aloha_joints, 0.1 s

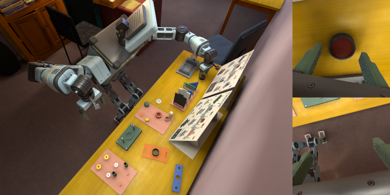R joints 55 129 -4 110 132 -98 13, 318 -467 333, 0 0 -100, 0 -100 0, 110. L joints 118 44 -88 66 88 -89 2, 631 371 44, 0 0 -100, -34 -94 0, 68. Torso joints 344. Base. Camera 811 -670 1112, -34 45 -83, 81 58 -1
[2.054, 0.763, -1.528, 1.151, 1.531, -1.551, 0.040, 0.62, 0.962, 2.253, -0.067, 1.911, 2.303, -1.711, 0.225, 1.00, 0.344, 0.000, 0.000, 0.000]

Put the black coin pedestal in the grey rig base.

[2.046, 0.760, -1.528, 1.149, 1.528, -1.544, 0.042, 0.62, 0.962, 2.253, -0.067, 1.911, 2.303, -1.711, 0.225, 1.00, 0.344, 0.000, 0.000, 0.000]
